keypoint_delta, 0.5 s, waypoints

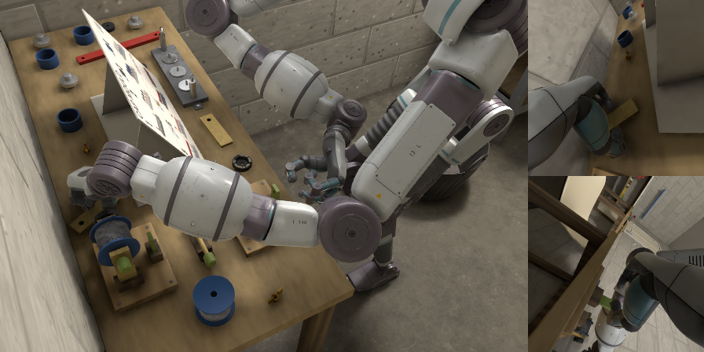R 97 866 699, -88 -3 -48, 48 -2 -88, 15, tips 24 33 134, 26 83 135, 9 54 93. L -348 929 660, -8 99 -12, 81 0 -59, 27, tips 24 -25 133, 25 -91 135, 9 -54 93. Base. Camera 933, 3 76 64, 100 -3 0

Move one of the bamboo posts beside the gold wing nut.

R500500500502500496498500504t500500500i500500500m500500500 L500507500495499503502499497t500498500i500500500m500500500
